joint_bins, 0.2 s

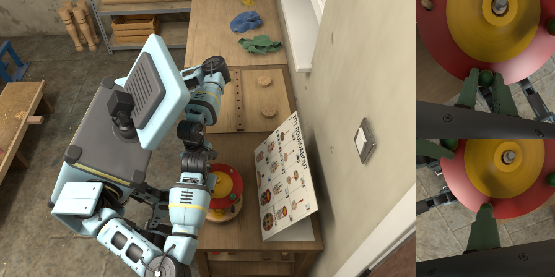R joints 132 35 -76 124 107 -96 6, 386 -100 202, 0 10 -99, 100 -9 -1, 0. L joints 139 20 -87 124 98 -84 64, 368 9 171, 13 -11 -99, -66 -75 0, 21. Torso joints 316. Base. Camera 550 -625 1190, -14 61 -78, 99 14 -6

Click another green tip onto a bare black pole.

128 128 128 128 128 128 128 0 127 130 129 127 129 127 119 0 128 128 128 128
